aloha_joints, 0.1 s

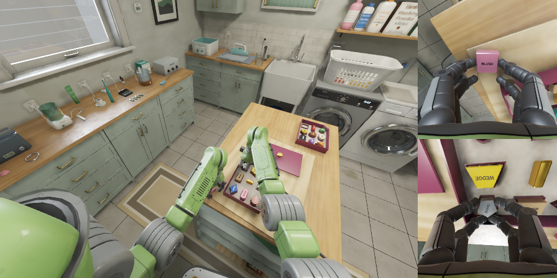R joints -15 31 28 38 146 111 -5, 637 -30 45, 11 6 -99, -95 29 -9, 25, tips 19 -21 147, 18 21 147, -18 8 147, -18 -8 147. L joints -15 -21 72 53 131 132 -71, 454 105 34, 0 0 -100, 79 -62 0, 36, tips 18 26 147, 18 -27 147, -18 -26 147, -18 26 146. Torso joints 774. Base. Head 15 45. Camera 95 39 746, 69 17 -70, 26 -97 1
[-0.269, -0.365, 1.248, 0.926, 2.291, 2.298, -1.240, 0.29, 0.018, 0.026, 0.147, 0.018, -0.027, 0.147, -0.018, -0.026, 0.147, -0.018, 0.026, 0.146, -0.255, 0.544, 0.494, 0.669, 2.550, 1.938, -0.079, 0.20, 0.019, -0.021, 0.147, 0.018, 0.021, 0.147, -0.018, 0.008, 0.147, -0.018, -0.008, 0.147, 0.774, 0.000, 0.000, 0.000, 0.261, 0.786]

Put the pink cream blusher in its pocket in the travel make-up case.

[-0.269, -0.365, 1.248, 0.926, 2.291, 2.298, -1.240, 0.16, 0.018, 0.023, 0.145, 0.018, -0.022, 0.145, -0.018, -0.022, 0.145, -0.018, 0.022, 0.145, -0.255, 0.544, 0.494, 0.669, 2.550, 1.938, -0.079, 0.25, 0.019, -0.025, 0.147, 0.018, 0.025, 0.147, -0.018, 0.015, 0.147, -0.018, -0.015, 0.147, 0.774, 0.000, 0.000, 0.000, 0.261, 0.786]
